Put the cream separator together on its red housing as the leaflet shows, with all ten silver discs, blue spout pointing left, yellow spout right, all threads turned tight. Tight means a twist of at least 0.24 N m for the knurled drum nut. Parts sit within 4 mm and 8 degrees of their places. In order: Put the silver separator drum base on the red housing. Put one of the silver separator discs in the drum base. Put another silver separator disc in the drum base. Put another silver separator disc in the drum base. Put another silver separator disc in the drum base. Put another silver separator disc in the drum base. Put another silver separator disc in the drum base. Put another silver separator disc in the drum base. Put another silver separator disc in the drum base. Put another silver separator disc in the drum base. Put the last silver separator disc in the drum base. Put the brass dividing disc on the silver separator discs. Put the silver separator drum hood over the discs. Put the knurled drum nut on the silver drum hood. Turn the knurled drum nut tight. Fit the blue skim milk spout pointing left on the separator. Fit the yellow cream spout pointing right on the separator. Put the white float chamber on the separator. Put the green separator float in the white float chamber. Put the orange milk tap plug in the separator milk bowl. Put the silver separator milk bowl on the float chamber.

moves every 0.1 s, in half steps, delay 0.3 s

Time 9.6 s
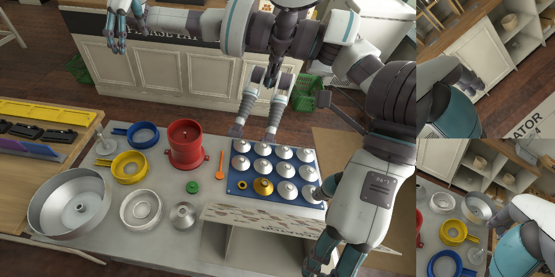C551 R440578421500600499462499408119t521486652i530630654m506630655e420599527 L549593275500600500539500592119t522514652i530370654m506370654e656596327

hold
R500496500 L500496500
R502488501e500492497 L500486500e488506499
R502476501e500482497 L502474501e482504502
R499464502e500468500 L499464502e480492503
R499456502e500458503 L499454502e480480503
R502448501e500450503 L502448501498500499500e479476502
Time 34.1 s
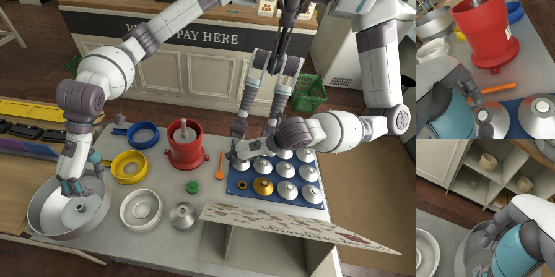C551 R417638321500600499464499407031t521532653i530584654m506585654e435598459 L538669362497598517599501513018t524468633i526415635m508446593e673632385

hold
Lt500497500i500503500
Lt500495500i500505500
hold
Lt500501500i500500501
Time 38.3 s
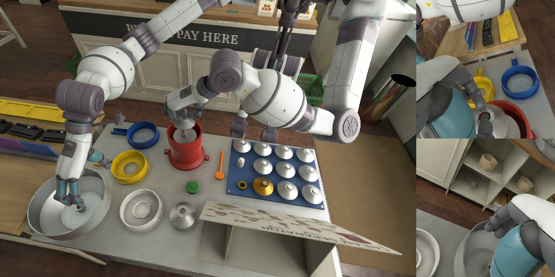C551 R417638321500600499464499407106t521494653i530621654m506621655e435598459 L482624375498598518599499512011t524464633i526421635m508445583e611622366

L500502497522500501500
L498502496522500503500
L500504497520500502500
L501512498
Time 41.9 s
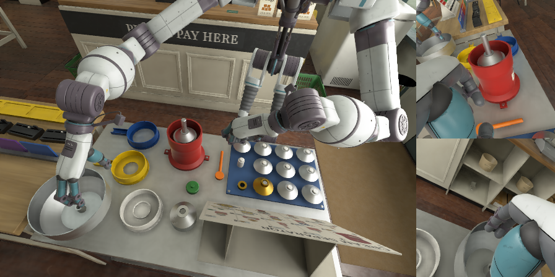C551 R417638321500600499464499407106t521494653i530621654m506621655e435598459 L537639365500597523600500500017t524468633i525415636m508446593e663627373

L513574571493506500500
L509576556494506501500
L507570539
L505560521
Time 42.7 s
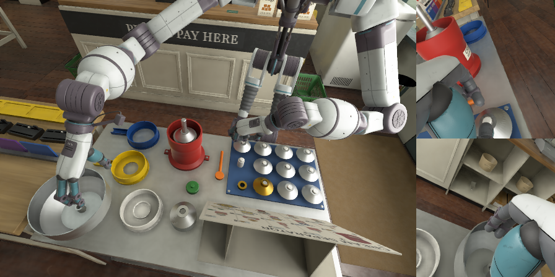C551 R417638321500600499464499407106t521494653i530621654m506621655e435598459 L542665384500598518600501495017t524468633i525415636m508446593e676635391

hold
hold
hold
Lt500497500i501504500
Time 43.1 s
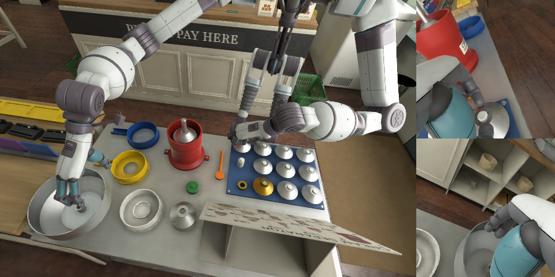C551 R417638321500600499464499407106t521494653i530621654m506621655e435598459 L542668384500598518600501495017t524468633i525415636m508446593e676636392

Lt500495500i501505500
Li501505500
Lt500501500i500501500
Lt500500499i500502499m500500499
Lt500498499i500504498m500500497
Lt501496499i501505498m500501496
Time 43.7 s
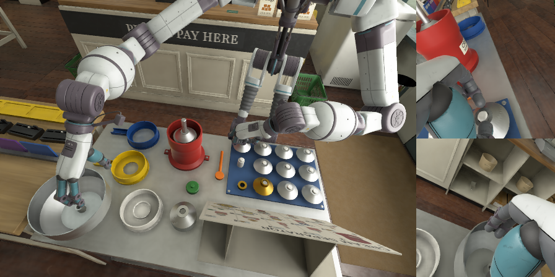C551 R417638321500600499464499407106t521494653i530621654m506621655e435598459 L542668384500598518600501495012t524465633i526419636m508446593e677636392

Lt501495499i501506498m500500496
Lt501495498m500500496
Lm500500496
Lm500500496
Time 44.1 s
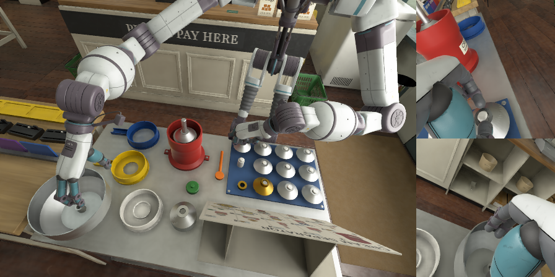C551 R417638321500600499464499407106t521494653i530621654m506621655e435598459 L542668384500598518600501495012t524465633i526420635m508446588e676636392

L500500500m500500496
L500496500
L500482500m500500497
L501462498t500496499i500504499m500499497
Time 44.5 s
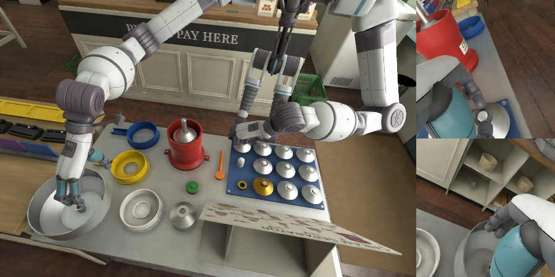C551 R417638321500600499464499407106t521494653i530621654m506621655e435598459 L542668384500598518600501495012t524465633i526420635m508446583e676636392

L492444497t500498499i500503499m500498498
L476430495m500499501
L456422493m500500503
L438422490500500497500
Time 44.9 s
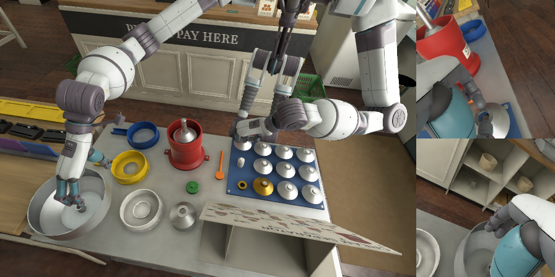C551 R417638321500600499464499407106t521494653i530621654m506621655e435598459 L541661384500598518600501495012t524465633i526420636m508445580e675634389

L427422489
L420424488
L420426488
L420426488
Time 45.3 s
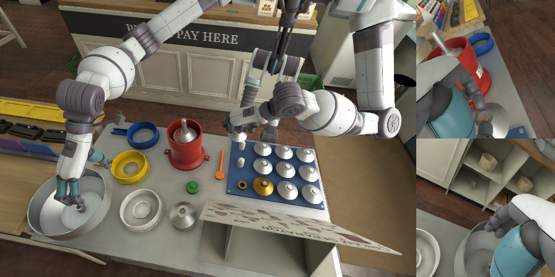C551 R417638321500600499464499407106t521494653i530621654m506621655e435598459 L529644382501599517600500495012t524465633i526420636m508445582e659633380

L422426486500500500500
L422426486
L419430486498500499500
L413436487
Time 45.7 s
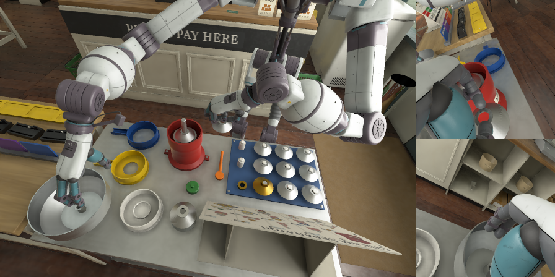C551 R417638321500600499464499407106t521494653i530621654m506621655e435598459 L510626379502598518600499495012t524465633i526420636m508445583e637629370

L409454487500500500500e415440457
L407476485500500500500i501504498m500500501e427442465
L423502484t501497499m501500500e442468488
L450530491t501496499i501505498m500500498
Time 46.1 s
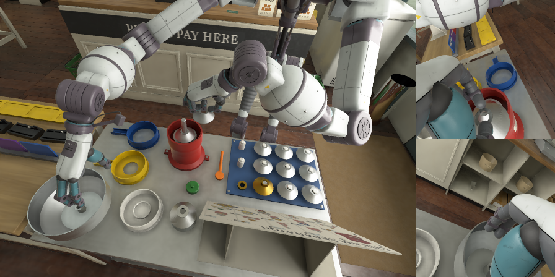C551 R417638321500600499464499407106t521494653i530621654m506621655e435598459 L494615377503598518600498494012t524465633i526420636m508445583e616618362

L476544495m500500497
L494542498t500495498i501506498
L501528498t500494498m500499498
L503516500t500496498i500504498
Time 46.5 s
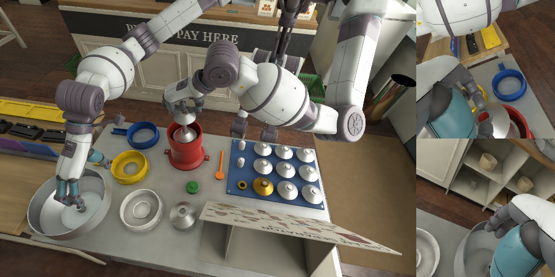C551 R417638321500600499464499407106t521494653i530621654m506621655e435598459 L481620375503598518600498494012t524466634i526421635m509445581e607615362

Lt500497499i500502499m500500501
Lt501497499m500501502
Lm500501503
L500504500
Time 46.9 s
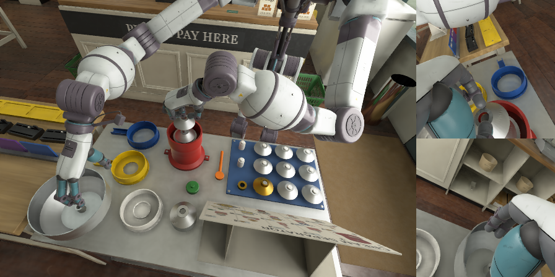C551 R417638321500600499464499407106t521494653i530621654m506621655e435598459 L482623375503598517600498495012t524465634i526421636m509444580e609617363

L499512502
L499524502
L500532500
L500544500
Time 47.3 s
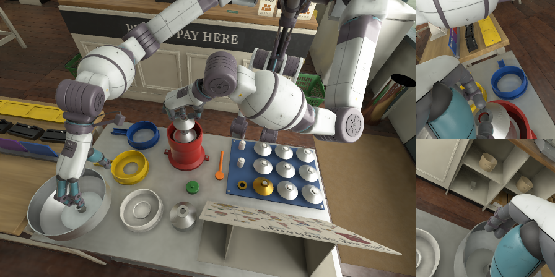C551 R417638321500600499464499407106t521494653i530621654m506621655e435598459 L482625375503598517600498495012t524465634i526421636m509445582e609618363

L500556500
L500556500
L501540498498500499500
L500524500m500500501
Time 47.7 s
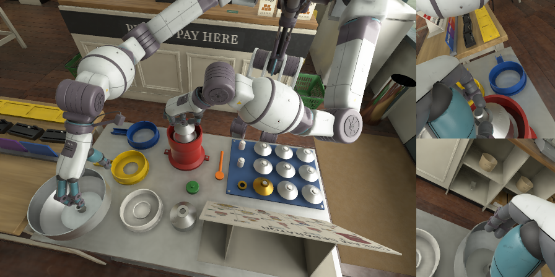C551 R417638321500600499464499407106t521494653i530621654m506621655e435598459 L481634375503598517600498494012t524465634i526421636m509445582e611621366

L500510500500500500500
hold
hold
hold
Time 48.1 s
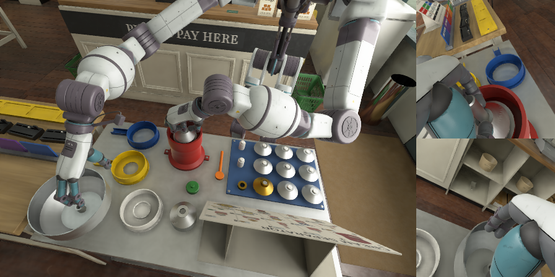C551 R417638321500600499464499407106t521494653i530621654m506621655e435598459 L481640375503598517600498494012t524465634i526421636m509445583e612623367

L500498500t500499499i500501499
L500494500t499500500i500501500
L500488500t500501500i500499500
L501482498
L503472490t501502500i500497500
L507462473t500503500i499495500m500500504
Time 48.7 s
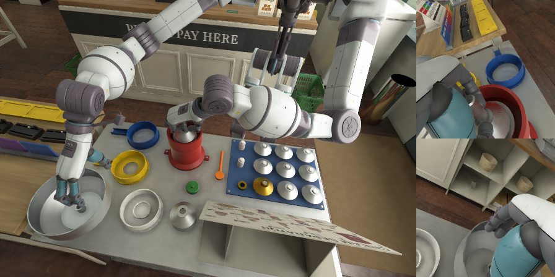C551 R417638321500600499464499407106t521494653i530621654m506621655e435598459 L482638375503598517600498495012t524466634i526421636m509445583e612623367

L515468442t500502500m500501507
L525480413m500500507
L538492402m500500505
L552498407
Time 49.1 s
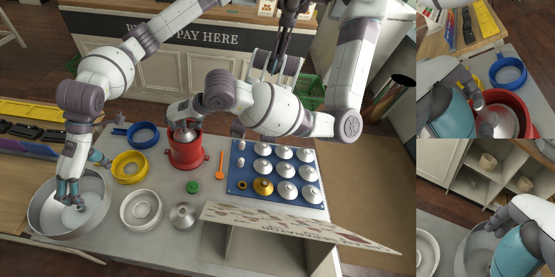C551 R417638321500600499464499407106t521494653i530621654m506621655e435598459 L482632371503599517600498494017t524468633i525416636m509445586e612619364

L573500425
L589500443500500503500m500500501
L602500460
L607500471
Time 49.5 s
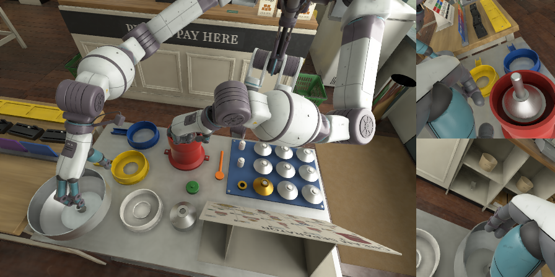C551 R417638321500600499464499407106t521494653i530621654m506621655e435598459 L492631351503598517600498494018t524469633i525415636m509446592e622616359

L607500478
L606502479
L606506482
L606512489
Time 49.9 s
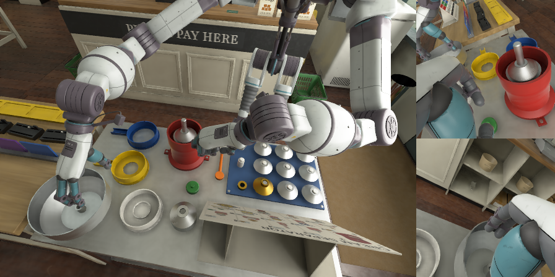C551 R417638321500600499464499407106t521494653i530621654m506621655e435598459 L516631342501599517600500495018t524469633i525415636m509446593e642617359

L603526504
L594542523502500501500
L580558542
L565566554
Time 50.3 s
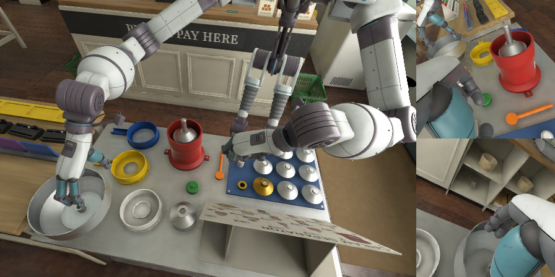C551 R417638321500600499464499407106t521494653i530621654m506621655e435598459 L536633339501599517600500495018t524469633i525415636m509446593e663617364

L553574560
L546578560
L538578549
L527574534
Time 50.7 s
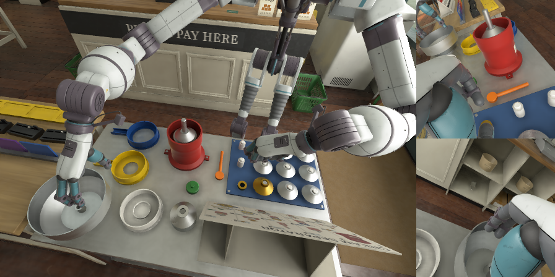C551 R417638321500600499464499407106t521494653i530621654m506621655e435598459 L554647350500599517600501495018t524469633i525415636m509446593e681620376

L514564518
L504552505
L499536502
L500522500
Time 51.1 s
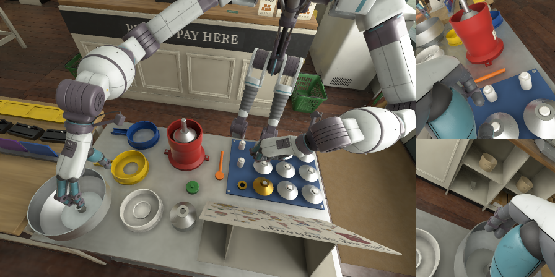C551 R417638321500600499464499407106t521494653i530621654m506621655e435598459 L560661357501598517600500495018t524469633i525415636m509446593e689623385

L500510500
L500504500
hold
hold
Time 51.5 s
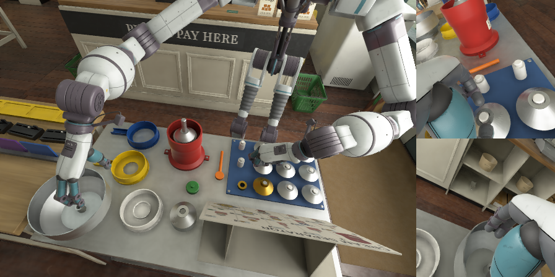C551 R417638321500600499464499407106t521494653i530621654m506621655e435598459 L560668358501598518600500495018t524469633i525415636m509446593e689624386

Lt500498500i500502500
Lt500495500i501506500
hold
Li501506500
Lt500502499i500501499
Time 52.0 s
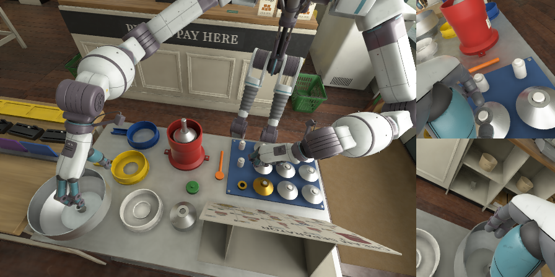C551 R417638321500600499464499407106t521494653i530621654m506621655e435598459 L560669358501598518600500495016t524468633i525416636m509446593e689624386

Lt500500499i500503498m500500498
Lt501498498m500501496
Lt501496499i501505498
Lm500500496
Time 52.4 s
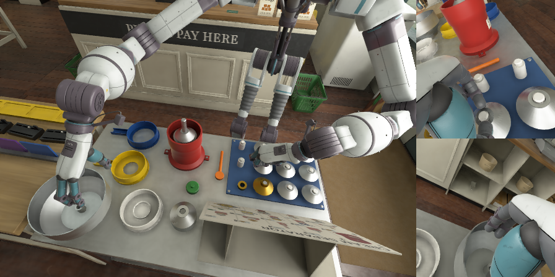C551 R417638321500600499464499407106t521494653i530621654m506621655e435598459 L560668358501598517600500495012t524466633i526421635m509446593e689624386

Lt500498499i501503499m500500496
Lt500499500m500500496
Lm500500497
L500496500i500503499m500499498
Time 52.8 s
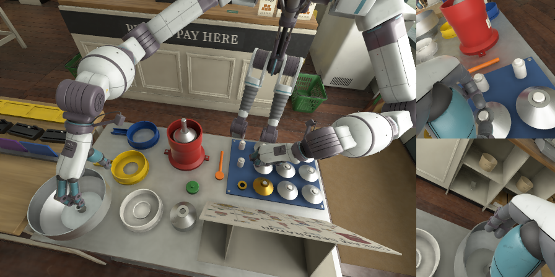C551 R417638321500600499464499407106t521494653i530621654m506621655e435598459 L560668358501598517600500495011t524465633i526421635m509446587e689624386

L500490500t500499499
L500470500
L496450502
L480436503
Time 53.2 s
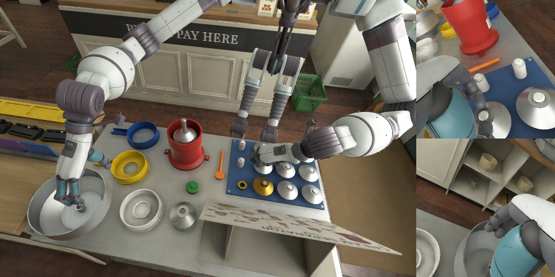C551 R417638321500600499464499407106t521494653i530621654m506621655e435598459 L560668358501598518600500495011t524465633i526421635m509446584e689624386

L461428507
L437428512
L421430515
L411432518
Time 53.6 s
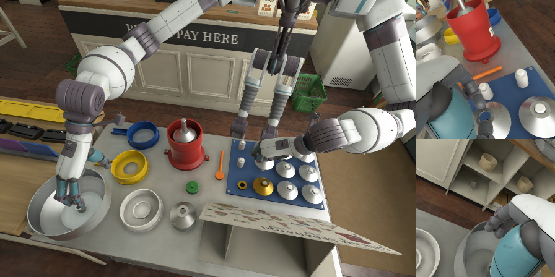C551 R417638321500600499464499407106t521494653i530621654m506621655e435598459 L557657358500598517600500495011t524465633i526421635m509445584e686623381

L410434517
L411436518498500499500
L411436518
L410434519500500500500
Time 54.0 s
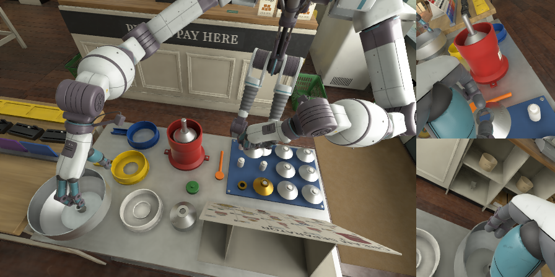C551 R417638321500600499464499407106t521494653i530621654m506621655e435598459 L540642362501598518600500495011t524465633i526421635m509445584e667624372

L410436519
L410438517
L408440518
L404446520498500499500
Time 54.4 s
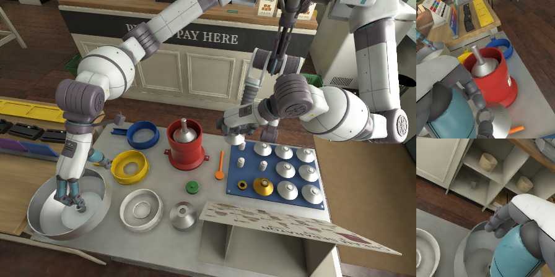C551 R417638321500600499464499407106t521494653i530621654m506621655e435598459 L521628366502598517600499494011t524465633i526421635m509445584e645622364

L400458520
L396476522t500498499
L402496521i501504499m500500499
L425520515t500497499m500499498
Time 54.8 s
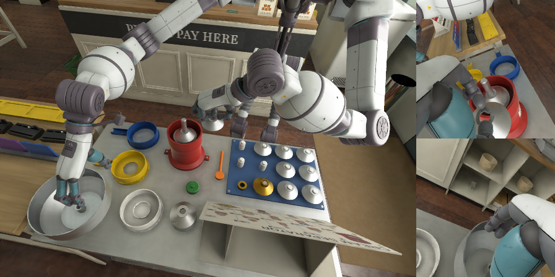C551 R417638321500600499464499407106t521494653i530621654m506621655e435598459 L498615371503598517600498494011t524465633i526421635m509445584e621616359

L455538507i501505498m500499497
L483544503t500496498m500499497
L497538500t500495498
L501522498m500500498
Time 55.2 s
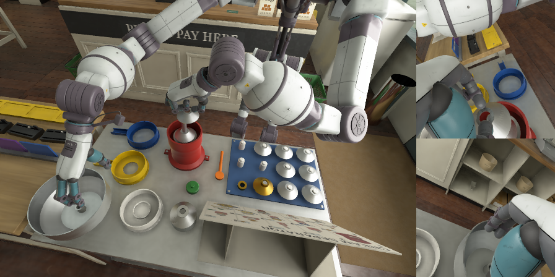C551 R417638321500600499464499407106t521494653i530621654m506621655e435598459 L482618375504598517600497494012t524465633i527422635m509445582e607615362

L503510500500500500500
hold
hold
L500508500
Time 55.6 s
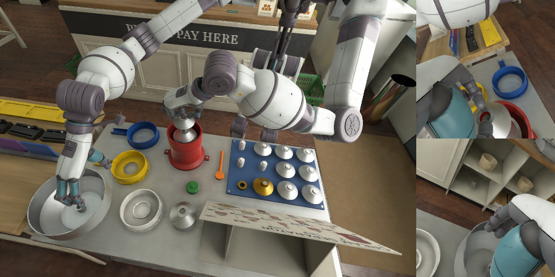C551 R417638321500600499464499407106t521494653i530621654m506621655e435598459 L482623375503599517600498494012t524465633i527422635m509444579e608617363

L500518500
L500528500
L500536500
L500548500
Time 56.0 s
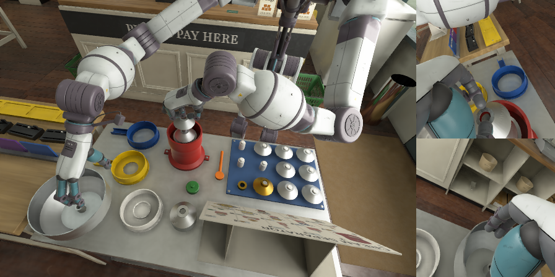C551 R417638321500600499464499407106t521494653i530621654m506621655e435598459 L482624375503599517600498494012t524465633i527422635m509444579e609618364

L500556500
L500546500
L500532500
L500516500
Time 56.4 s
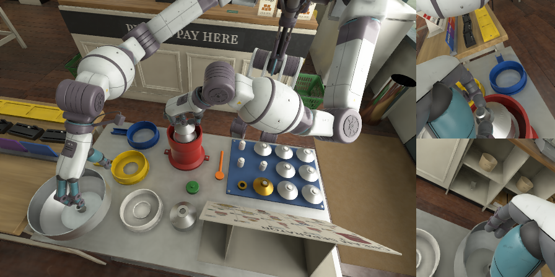C551 R417638321500600499464499407106t521494653i530621654m506621655e435598459 L482633375503598517600498494012t524465633i527422635m509444579e611622366

hold
hold
L500498500t500496498i500504498
L500496500t500499499i500501499
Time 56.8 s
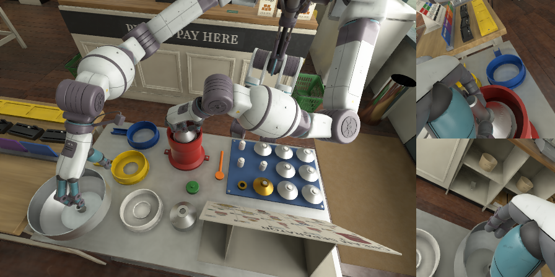C551 R417638321500600499464499407106t521494653i530621654m506621655e435598459 L482639375503599517600498494012t524465633i527422635m509444579e612624368

L500490500t500501500i500499500
L501484498
L506472492t500502500i500499500
L511464481t500504500i499495500m500501506
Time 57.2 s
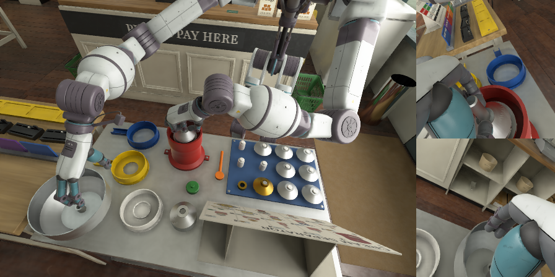C551 R417638321500600499464499407106t521494653i530621654m506621655e435598459 L482638375503599517600498494012t524465633i526421635m509444579e612623367

L528468454502502501500t500503500i499495500m500502509
L542478427502504501500t500501500m500502509
L551490411500506500500m500500507
L553496408m500499505
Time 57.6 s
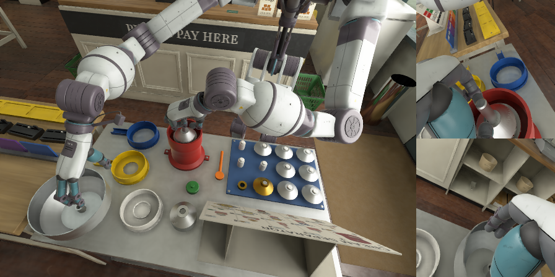C551 R417638321500600499464499407106t521494653i530621654m506621655e435598459 L486631368503599517600499493017t524469633i525416635m509446586e613620364

L555500412500504500500
L560502415502504501500
L570508432500504500500m500500501
L580516456500504500500
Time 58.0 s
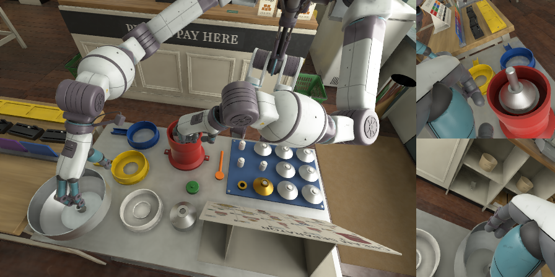C551 R417638321500600499464499407106t521494653i530621654m506621655e435598459 L495630351503599517600499490017t524468633i525416635m509446592e623616359

L585524494500506500500
L588532528500506500500
L583534552500504500500
L579534561500504500500
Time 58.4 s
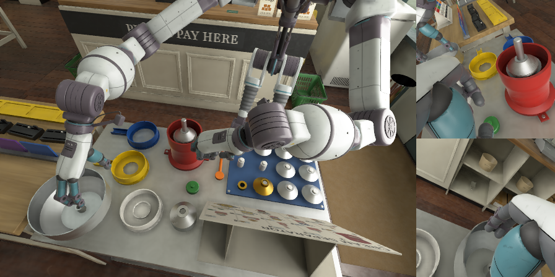C551 R417638321500600499464499407106t521494653i530621654m506621655e435598459 L514634342502599517599500486017t524468633i525416635m509446593e637616359

L577534565
L577536565503504500500
L578536563503504500500
L578536563503504500500
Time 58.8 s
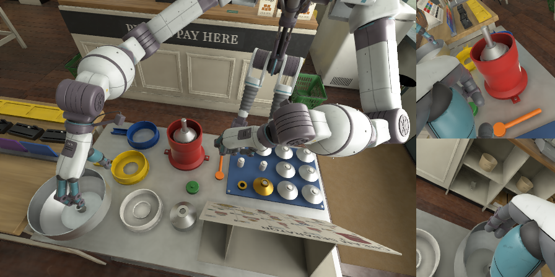C551 R417638321500600499464499407106t521494653i530621654m506621655e435598459 L532642354502599516599500484017t524468633i525416635m509446593e656622367

L577536565503504500500
L577536565503506500500
L576538562500506500500
L571544558500504500500
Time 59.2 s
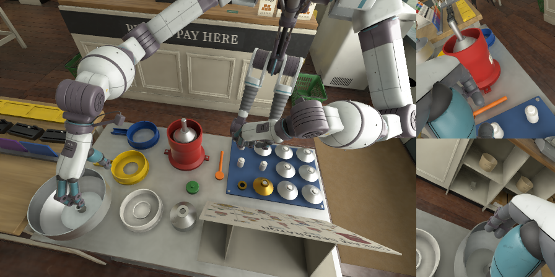C551 R417638321500600499464499407106t521494653i530621654m506621655e435598459 L546648366502599516598501481017t524468633i525416635m509446593e675624376

L558550546503504500500
L540554531
L518552516
L504546505
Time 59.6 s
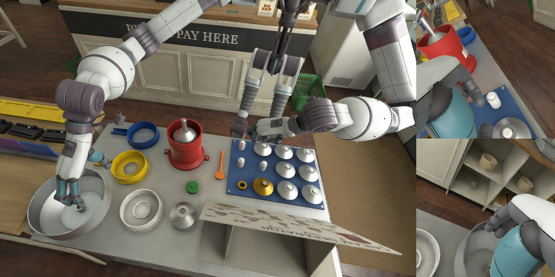C551 R417638321500600499464499407106t521494653i530621654m506621655e435598459 L561657378502599516598501478017t524468633i525416635m509446593e693622387

L498534499
L500522500
L500510500
hold
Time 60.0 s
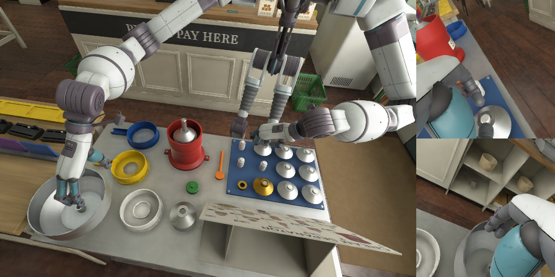C551 R417638321500600499464499407106t521494653i530621654m506621655e435598459 L564668380503598517597501478017t524468633i525416635m509446593e695624391

L500500500
hold
Lt500498500i500502500
Lt500495500i500505500
hold
Li500505500
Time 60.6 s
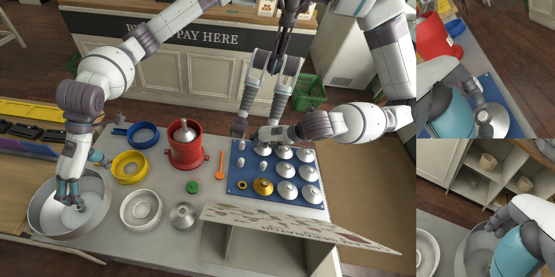C551 R417638321500600499464499407106t521494653i530621654m506621655e435598459 L564668380503598517597501478017t524468633i525416635m509446593e695624391

Lt500502500i500501500
Lt501500499i501503498m500500499
Lt501498498i501504497m500501496
Lt501495499i501506498
